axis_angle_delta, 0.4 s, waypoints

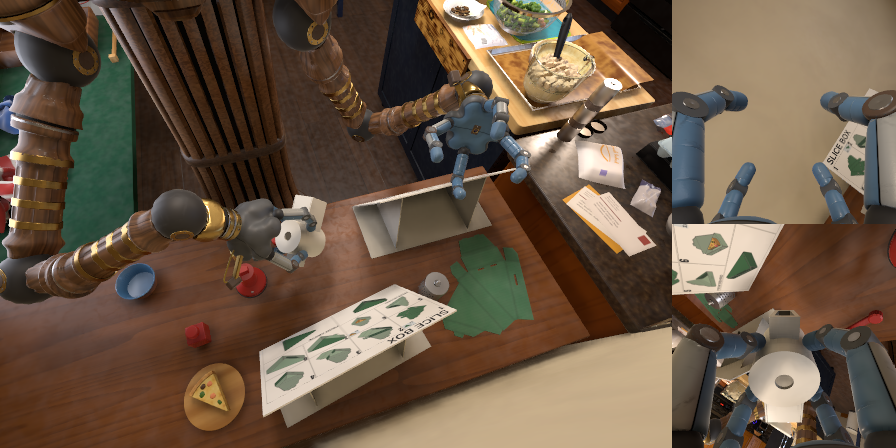R 466 110 242, -5 62 -79, -99 -13 -4, 71, tips 0 -44 177, 44 0 178, 2 47 178, -47 -2 177. L 518 459 460, 84 -52 19, -53 -85 4, 125, tips 0 73 179, 72 0 179, 0 -72 179, -72 0 179. Base. Camera 796 88 927, -44 16 -88, 29 96 3

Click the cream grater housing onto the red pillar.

right position: -0.4 -5.9 1.5; rotation: 0.68 0.55 -0.48 23.3; gripper: 5.7; thumb: 0.0 1.9 -0.9; index: -2.9 -0.5 -1.4; middle: -0.8 -3.3 -1.5; ring: 3.1 1.0 -1.3
left position: 0.0 0.0 0.0; gripper: 12.5; index: 0.0 0.0 0.0; middle: 0.0 0.0 0.0; ring: 0.0 0.0 0.0
base: 0.0 0.0 0.0
